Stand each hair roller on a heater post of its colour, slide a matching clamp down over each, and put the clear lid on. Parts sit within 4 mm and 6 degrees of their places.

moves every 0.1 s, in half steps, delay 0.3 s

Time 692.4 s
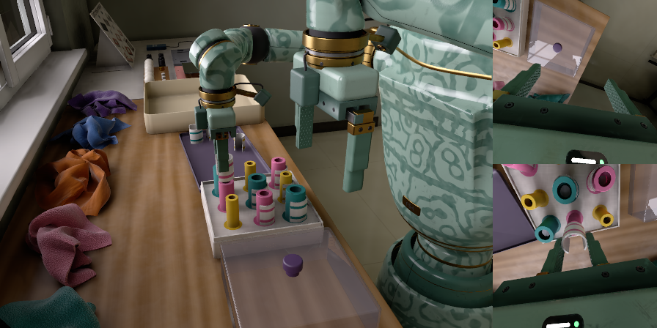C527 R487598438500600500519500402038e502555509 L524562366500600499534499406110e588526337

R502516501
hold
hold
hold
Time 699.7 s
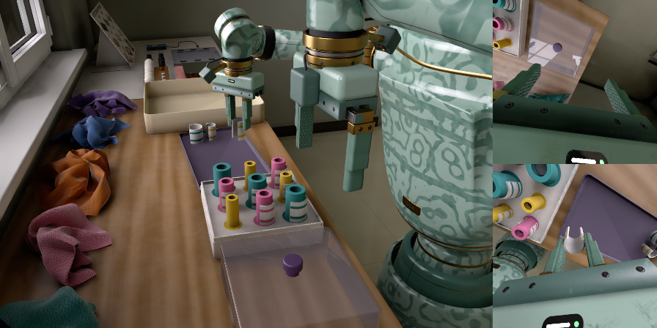C527 R494596475500600501420499560032e508562544 L524562366500600499534499406110e588526337

R505500391497530501500
R507500392497530501500
R508500394497528501500e497490403
R505500404499526502500e503488408
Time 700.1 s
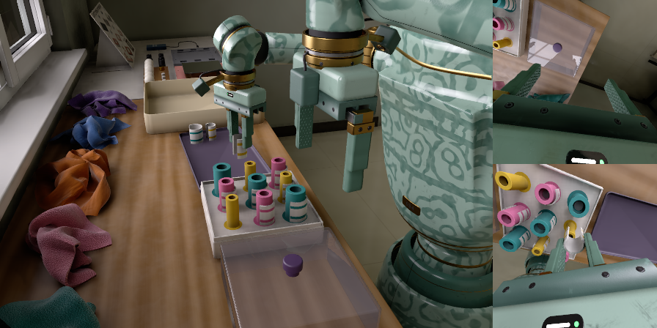C527 R496596449500600501438500578032e502561522 L524562366500600499534499406110e588526337

R503498417499524502500
R503502439498514499500
R503500459498506499500
R501500480
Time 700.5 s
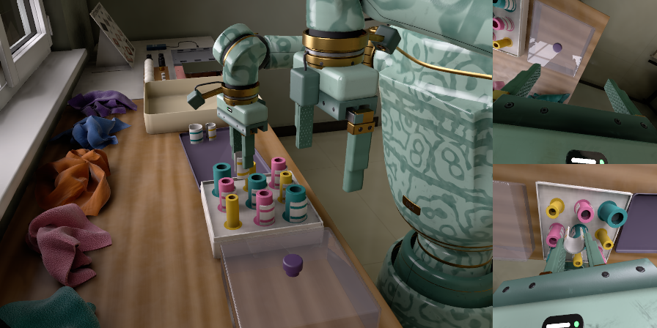C527 R497596432500600501452499588032e502559502 L524562366500600499534499406110e588526337

hold
hold
hold
R488502496500498500500
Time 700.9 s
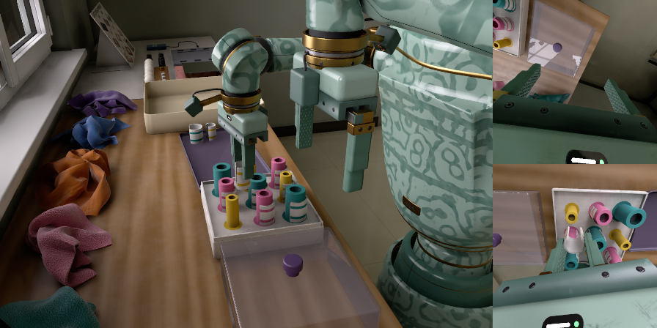C527 R497596426500600500454500589032e503559496 L524562366500600499534499406110e588526338

R480506490499496497500
R478506489500496496500
R480506490
R485506495500498500500
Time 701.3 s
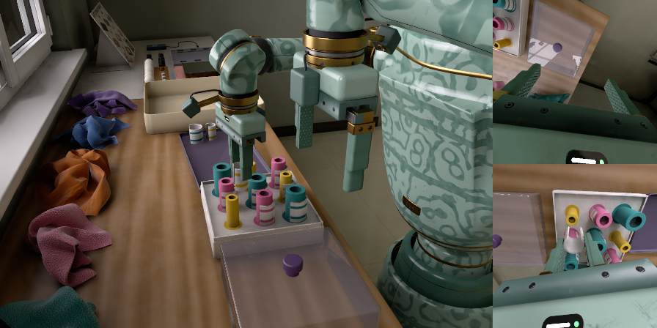C527 R495597425501600500453500588032e503559495 L524562366500600499534499406110e588526337

R492508498500498500500
R498508499
R502510501
R502514501
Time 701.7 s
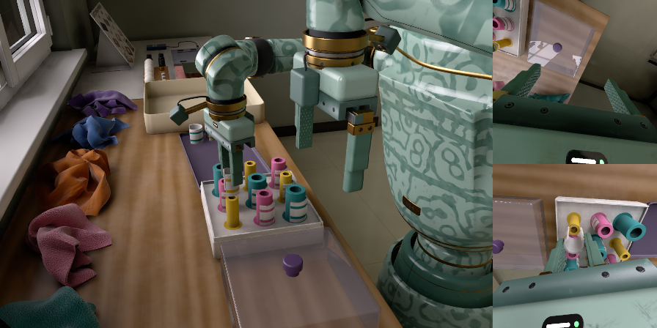C527 R492598424503600501452501588032e504559493 L524562366500600499534499406110e588526337

R502514501
R502510501
R502506501
hold
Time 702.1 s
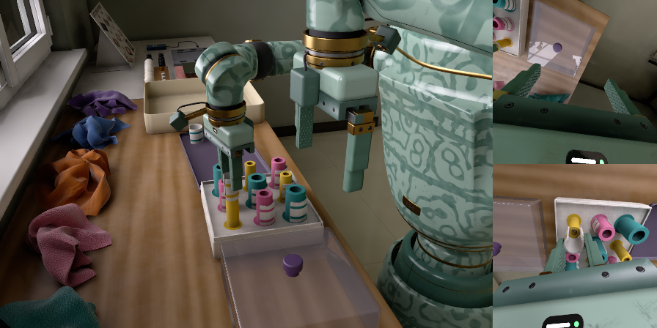C527 R492601423503600500452501587032e504561493 L524562366500600499534499406110e588526337

hold
R502500501
R502496501
hold
R502500501
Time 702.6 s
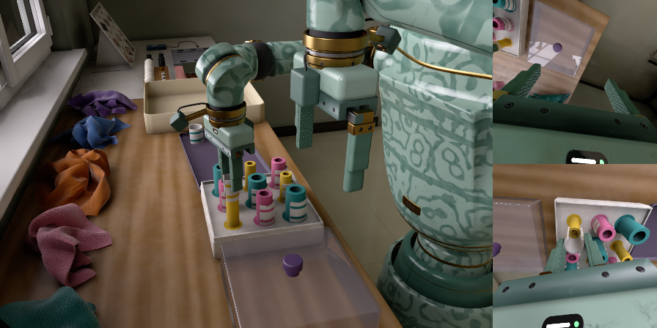C527 R492601423502600500452501587032e504561494 L524562366500600499534499406110e588526337

R502506501
R502510501
hold
hold
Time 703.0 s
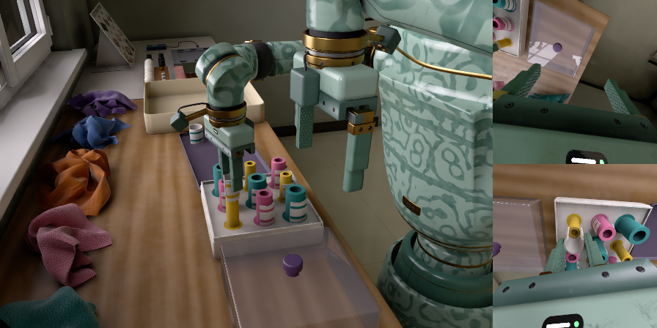C527 R492601423503600501452501587032e504561494 L524562366500600499534499406110e588526337

hold
R502518501
R501538503
R499554502
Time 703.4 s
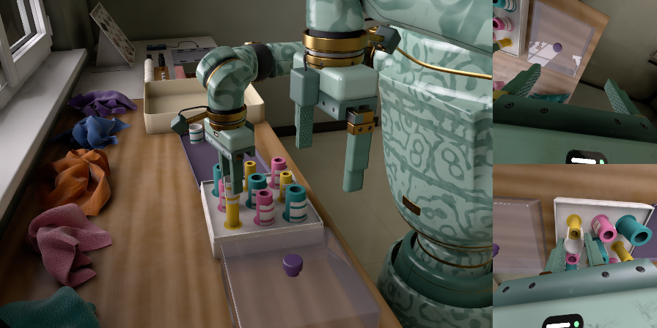C527 R492602424503600501452501587032e504561494 L524562366500600499534499406110e588526337

R500558500
R502546501
R502528501
R502514501
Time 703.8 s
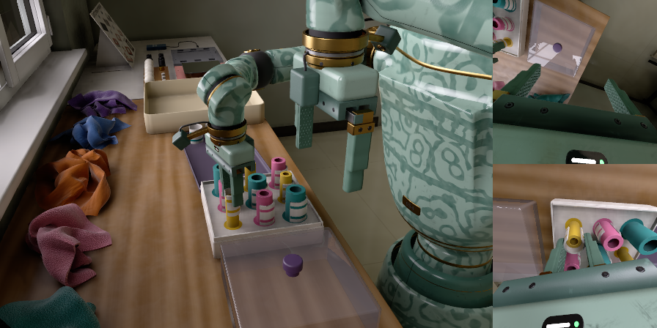C527 R492613424503600501452501588032e504568494 L524562366500600499534499406110e588526337

hold
hold
R502500501500500500510
R502500501500500500508
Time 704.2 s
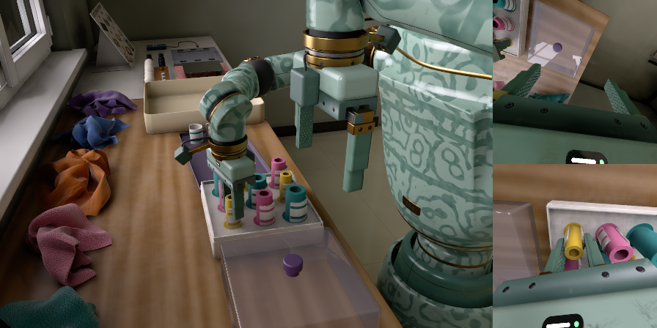C527 R492617424502600500452501588032e504571495 L524562366500600499534499406110e588526337

hold
R500498500
R500492500
R500464500499500502500e499486497
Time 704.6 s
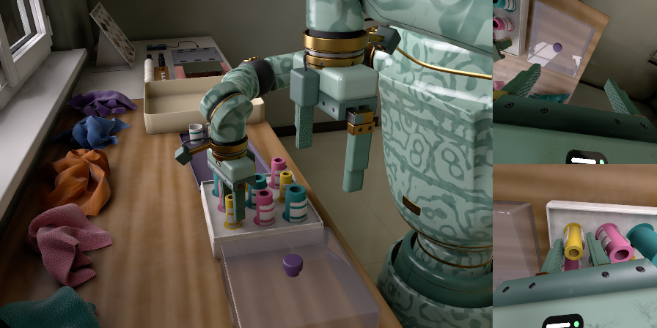C527 R492617424502600501452501588040e504571495 L524562366500600499534499406110e588526337

R499438502499500506500
R497434519
R493448541
R487470572
R482490598500498500504
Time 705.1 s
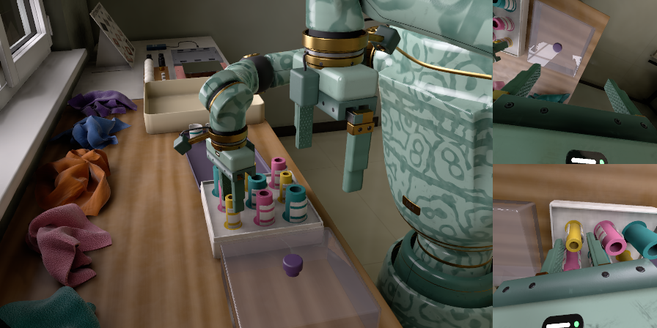C527 R492608424500600500452500587040e503565496 L524562366500600499534499406110e588526337

R483498612500496500500
R482498614
R481498615501498498500
R481500615501498498500e517504600
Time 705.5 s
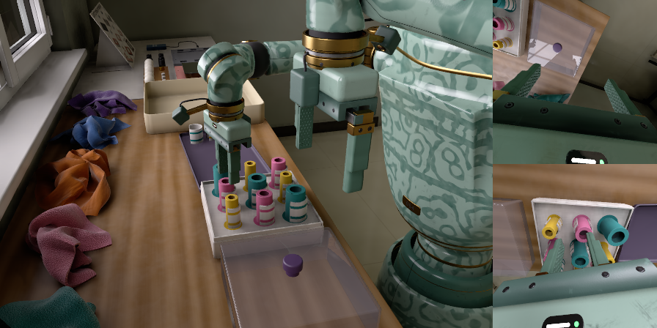C527 R489603441499600500451500587044e502563514 L524562366500600499534499406110e588526337

R481500615503496499500
R481500615
R482500614
R482500614501498498500
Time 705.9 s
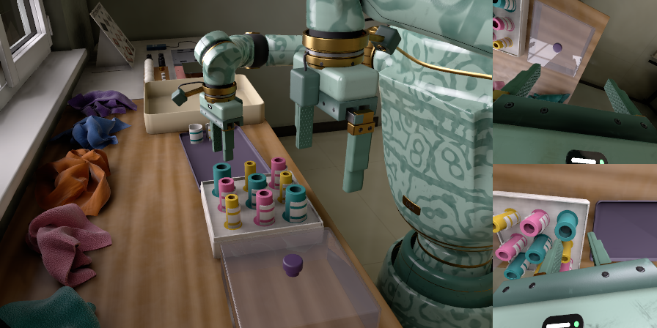C527 R484603465500600499449500586044e505563536 L524562366500600499534499406110e588526337

R480498613501496498500
R480498613
R482500614502498501500
R482502614502498501500
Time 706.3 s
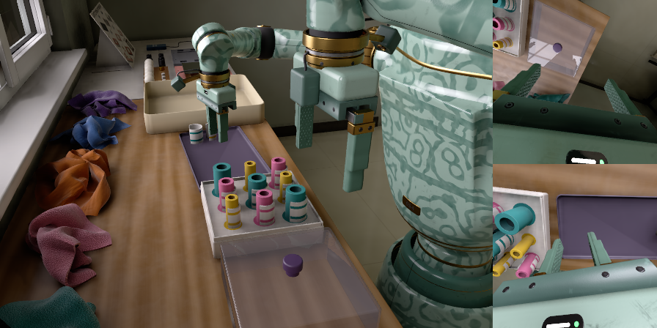C527 R479603492500600500447500585044e514562555 L524562366500600499534499406110e588526337

R480504613
R481506611500498500500
R483512612500496500500
R483520612
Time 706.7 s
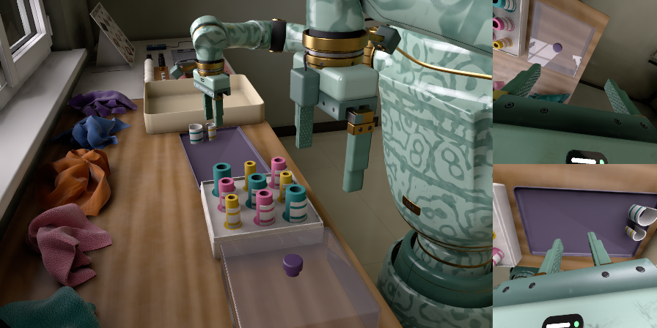C527 R476603514500600500446500584044e525561568 L524562366500600499534499406110e588526337

R482534605503498499500
R483544592503498499500
R490554566502498501500
R496554540
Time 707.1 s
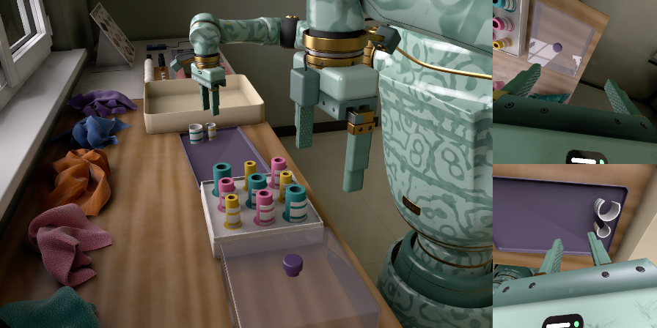C527 R471607537500600499444501583044e534561576 L524562366500600499534499406110e588526337

R498534517
R500512504500498500500
hold
hold
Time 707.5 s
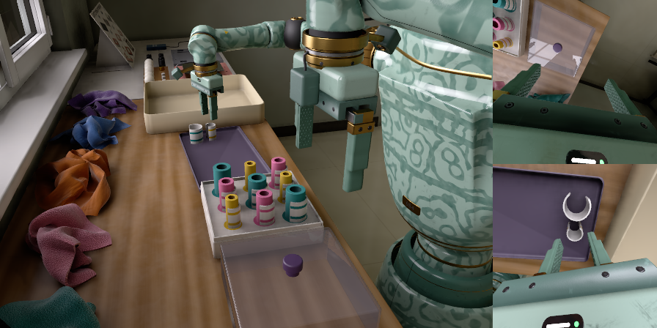C527 R469618550500600500444500583044e537563578 L524562366500600499534499406110e588526337

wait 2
R501498498
hold
R501498498
hold
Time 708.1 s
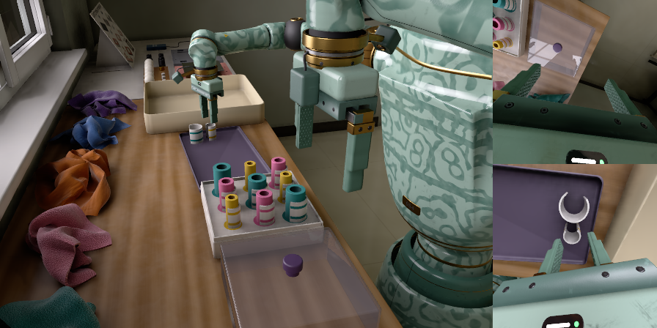C527 R469619550500600500443500582044e537563578 L524562366500600499534499406110e588526337

hold
hold
R503514499
R504530500
R504536500
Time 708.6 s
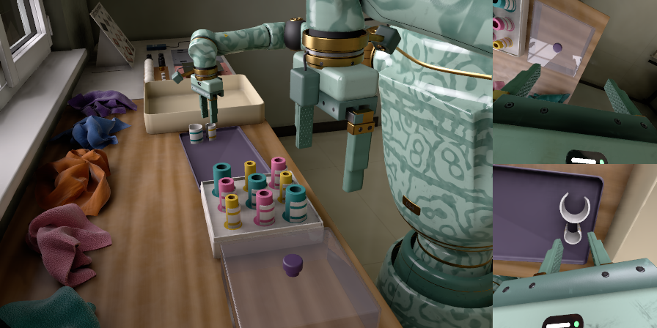C527 R469619550500600500443500582044e536563578 L524562366500600499534499406110e588526337

R502532501
R502522501
R500510500
hold
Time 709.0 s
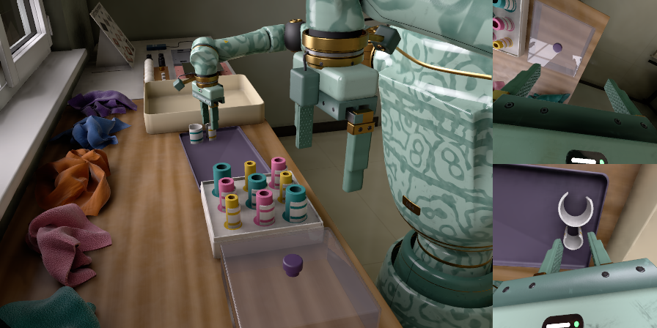C527 R469626550500600500443500582044e537564578 L524562366500600499534499406110e588526337

R502500501
R502500501500500500484
hold
hold
hold
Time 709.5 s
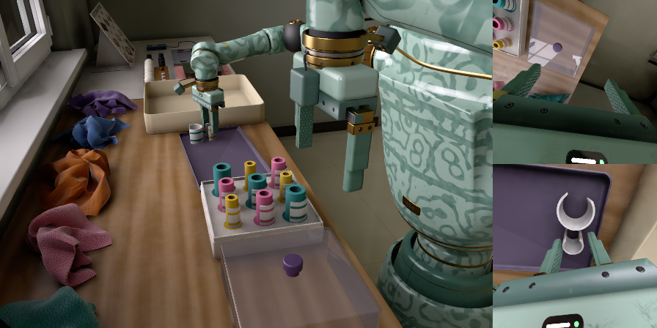C527 R469627550500600500443500582044e537565578 L524562366500600499534499406110e588526337

R500492500
R501462498500502500495
R502428496
R505406489500506500500
R512402477500508500500
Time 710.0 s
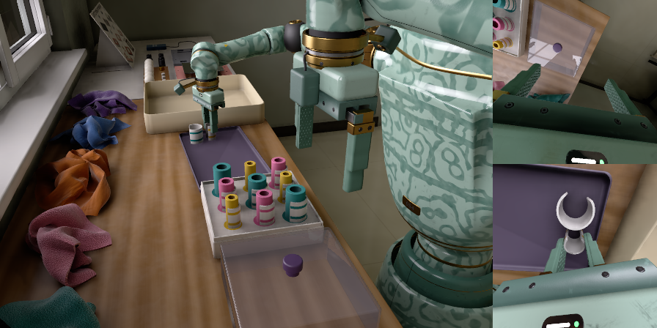C527 R469626550500600500443500582031e537564578 L524562366500600499534499406110e588526337

R520412454500508500500
R527428431500508500500
R535450415500508500500
R541466404500508500500
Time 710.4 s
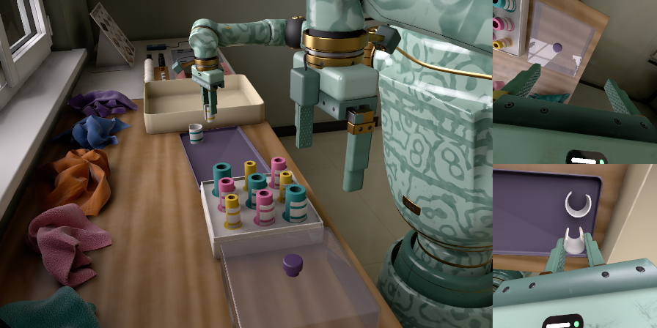C527 R472605544499600500447500585031e536561577 L524562366500600499534499406110e588526337

R543482399500508500500
R543492396498508499500
R545498395499508497500e460498464
R545498395498506499500e456498458
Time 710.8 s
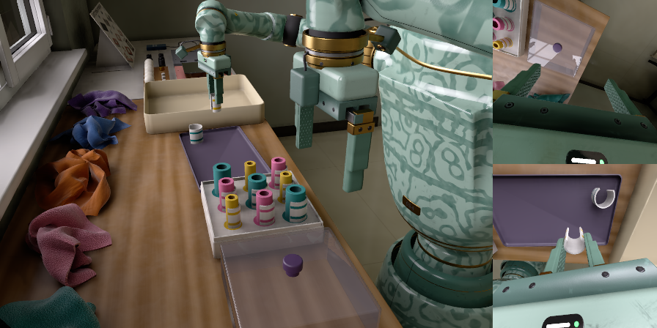C527 R480596525499600501452499588031e531560574 L524562366500600499534499406110e588526337

R545500395498506499500
R545502395498508499500
R543500396498508499500
R544500397498508499500
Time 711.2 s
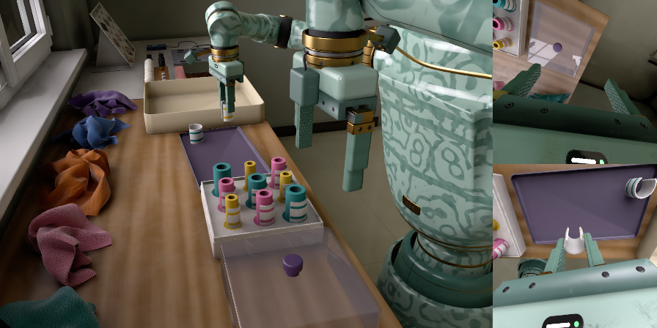C527 R488596506499600501456499590031e522560565 L524562366500600499534499406110e588526337

R545500395500508500500
R543500396499508502500
R540498406497508501500
R536498418498506499500
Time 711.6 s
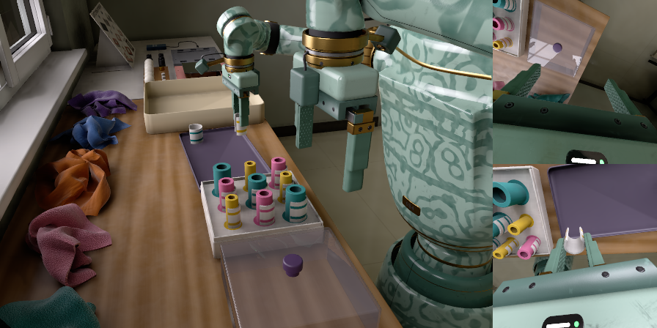C527 R497596483500600501462499593031e511562549 L524562366500600499534499406110e588526337

R528500440498504499500
R518500460
R510500480
hold
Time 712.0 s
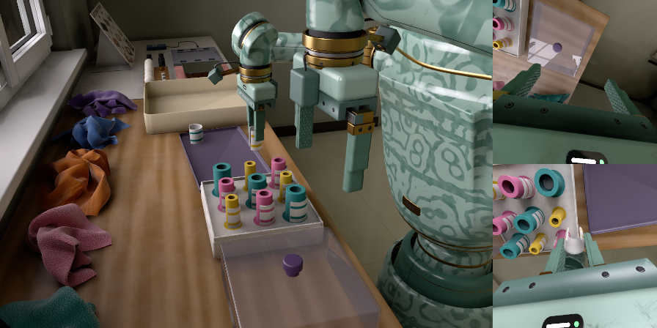C527 R505596464500600501467499594031e504563532 L524562366500600499534499406110e588526338

hold
R499498502
hold
hold
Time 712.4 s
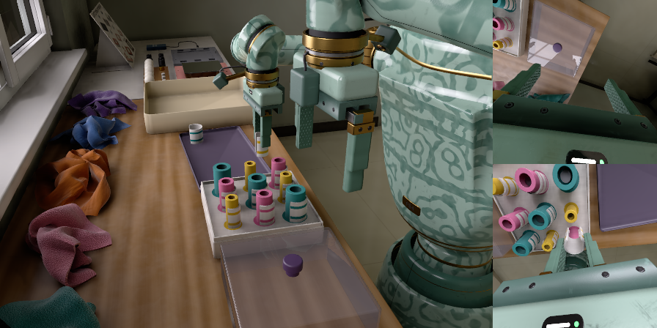C527 R507596460500600500467500595031e503563530 L524562366500600499534499406110e588526337

hold
hold
hold
R502500501
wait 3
R487500496501500498500
R473504491500500496500
R470504489501500494500
R475504492500500496500
